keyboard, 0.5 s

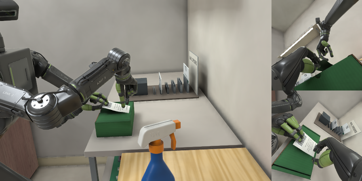R -71 339 947, -1 100 -3, 15 3 99, 21, tips 15 29 125, 24 65 125, 6 65 125, -10 40 66, -21 39 60. L -156 356 988, 97 26 -4, -26 97 0, 0, tips 15 -42 124, 24 -52 126, 6 -54 125, -10 -43 56, -22 -42 50. Base. Camera 1272, -2 29 96, 100 7 0

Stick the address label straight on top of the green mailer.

R> d1 f31 w35 k2 q1 x1 L> d1 f2 w1 index 0 1 -1
